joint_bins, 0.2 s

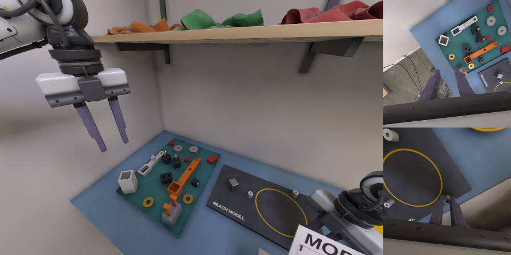R joints 106 57 -124 110 -74 65 -81, 388 -243 39, -13 20 -97, -82 -57 0, 17. L joints 142 64 -107 115 -57 108 -70, 334 299 324, 0 0 -100, 84 -54 0, 40. Torso joints 339. Base. Camera 155 29 529, 80 27 -54, 32 -95 0

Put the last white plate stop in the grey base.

125 127 128 127 126 126 128 0 128 128 128 128 128 128 128 79 128 128 128 128
